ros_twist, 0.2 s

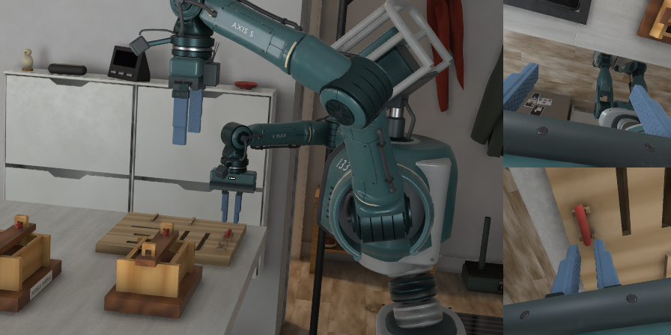R 389 -357 981, 0 1 -100, 100 0 0, 18. L 377 335 1313, 0 0 -100, 0 -100 0, 110. Base. Camera 125 1651 1545, 11 -97 -21, -99 -12 7

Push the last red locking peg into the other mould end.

right_twist: {linear: {x: 0.001, y: -0.004, z: -0.005}, angular: {x: 0.00, y: 0.00, z: 0.00}}
right_gripper: {position: 0.018}
left_twist: {linear: {x: 0.000, y: 0.000, z: 0.000}, angular: {x: 0.00, y: 0.00, z: 0.00}}
left_gripper: {position: 0.110}
cmd_vel: {linear: {x: 0.000, y: 0.000}, angular: {z: 0.00}}
